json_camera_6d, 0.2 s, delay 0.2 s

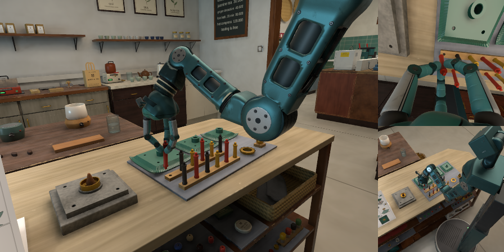R -71 61 640, 4 95 30, 94 -13 30, 8, tips 0 -9 152, 14 8 152, -11 6 152. Base. Camera 360, -4 -95 -30
{"arm": {"position": [-0.071, 0.061, 0.640], "rotation": [-0.328, -0.276, 0.903, 0.944, -0.133, 0.302], "gripper": 0.008, "thumb": [0.000, -0.009, 0.152], "index": [0.014, 0.008, 0.152], "middle": [-0.011, 0.006, 0.152]}, "base": [0.000, 0.000, 0.000]}

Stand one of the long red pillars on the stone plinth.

{"arm": {"position": [-0.155, 0.042, 0.610], "rotation": [-0.336, -0.275, 0.901, 0.941, -0.136, 0.310], "gripper": 0.000, "thumb": [0.000, 0.001, 0.147], "index": [0.001, 0.000, 0.144], "middle": [0.002, -0.001, 0.144]}, "base": [0.000, 0.000, 0.000]}
